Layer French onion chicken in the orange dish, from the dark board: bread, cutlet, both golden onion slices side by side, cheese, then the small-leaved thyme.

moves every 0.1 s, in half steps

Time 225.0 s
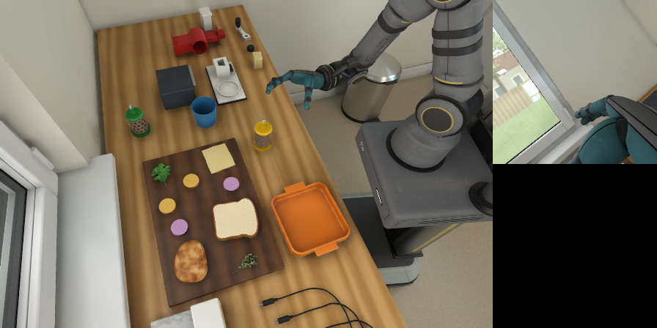C558 R521636381453504412412486546081t513490603i518589604m503590605e586569387

hold
Re508500506
Re519500517
Re529502527
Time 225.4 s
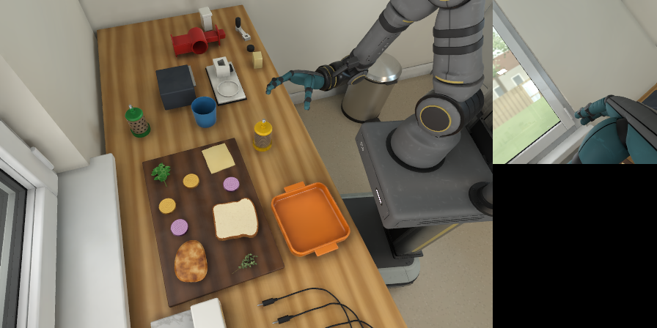C558 R521636381453504412412486546081t513490603i518589604m503590605e587569388

Re535502531
Re537504531
Re539506533
R498500500e541508535
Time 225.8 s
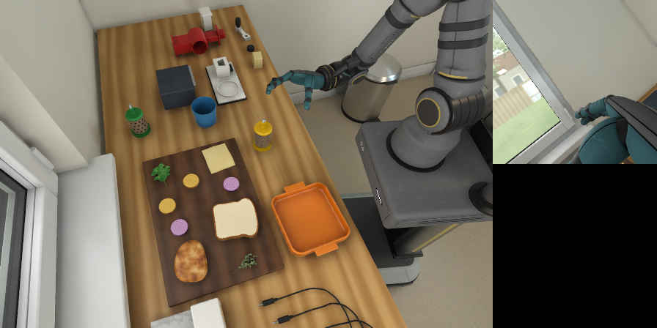C558 R521636381453504412412486546081t513490603i518589604m503590605e594569394

Re545512537
Re551516540
Re557522542
Re561528546
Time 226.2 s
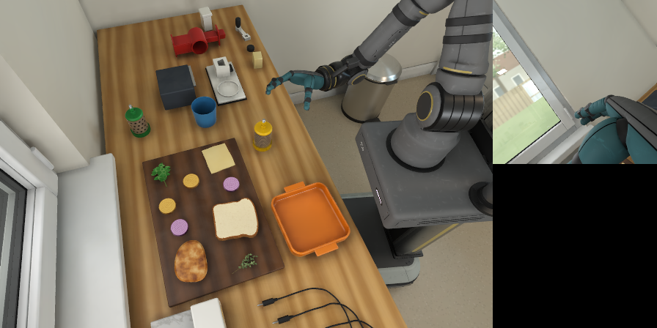C558 R521636381453504412412486546081t513490603i518589604m503590605e603572401

Re566536550
Re572546552
Re578556553
Re580568551
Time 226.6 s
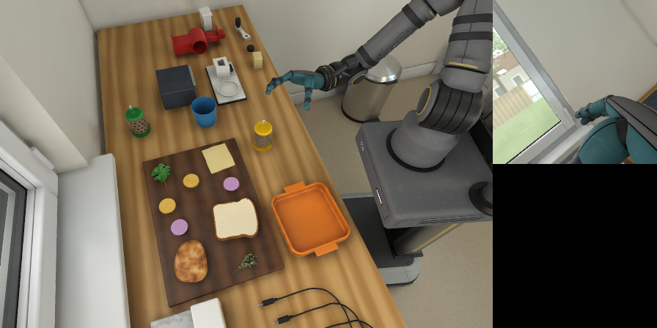C558 R521636381453504412412486546081t513490603i518589604m503590605e615580410

Re581578547
Re577588543
Re573596536
Re565600528
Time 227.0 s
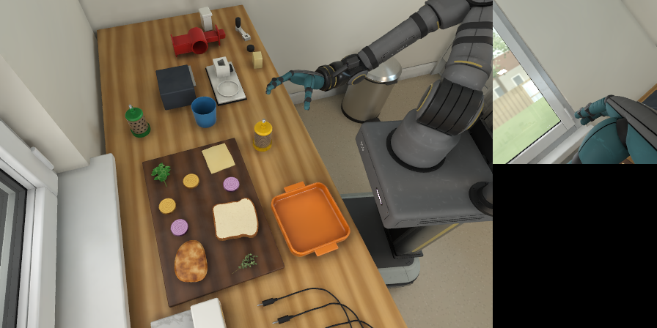C558 R521636381453504412412486546081t513490603i518589604m503590605e629595418

Re557600520
Re548598514
Re538592507
R484492505508502500500t500506501i500494501m500494500e518570509
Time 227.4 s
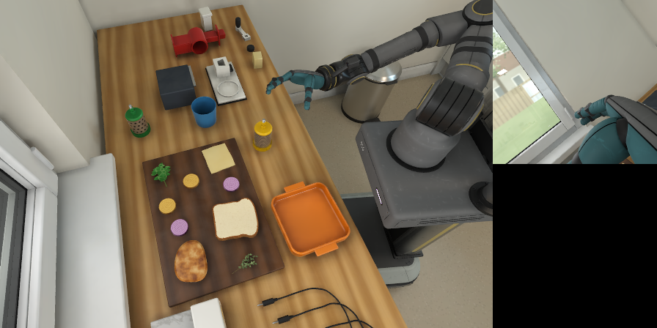C558 R521636381453504412412486546081t513490603i518589604m503589605e638613421

R463480515518506503500t500511501i500489501m500488500
R446466514528510503500t500511501i500488501m500488500
R444460504530512501500t500512500i500489500m500488500
R442452484530514499500t500511500i500489500m500488500
